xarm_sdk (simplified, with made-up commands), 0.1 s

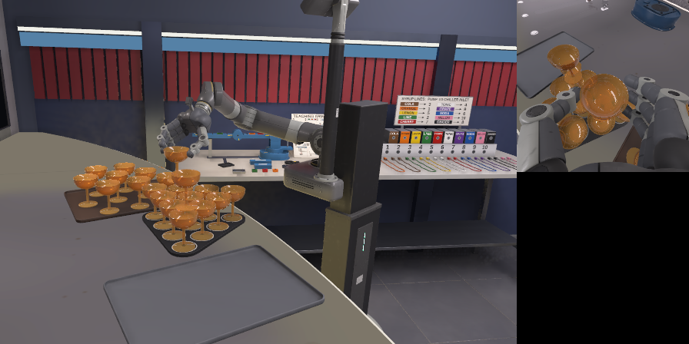R 164 665 249, -33 75 -58, 91 40 0, 77, tips 0 -49 176, 30 44 178, 0 52 179, -30 46 178. Base. Camera -957 1402 575, 68 -67 -29, -69 -72 3
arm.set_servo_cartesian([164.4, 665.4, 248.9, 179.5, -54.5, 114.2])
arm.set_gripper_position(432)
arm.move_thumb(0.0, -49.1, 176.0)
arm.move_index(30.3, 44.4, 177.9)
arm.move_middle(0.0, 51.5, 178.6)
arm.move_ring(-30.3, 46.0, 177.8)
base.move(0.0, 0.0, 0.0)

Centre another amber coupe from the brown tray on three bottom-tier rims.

arm.set_servo_cartesian([129.0, 686.2, 245.8, 180.1, -55.1, 119.7])
arm.set_gripper_position(347)
arm.move_thumb(0.0, -45.3, 175.9)
arm.move_index(30.3, 44.5, 177.9)
arm.move_middle(0.0, 45.7, 178.5)
arm.move_ring(-30.3, 46.1, 177.8)
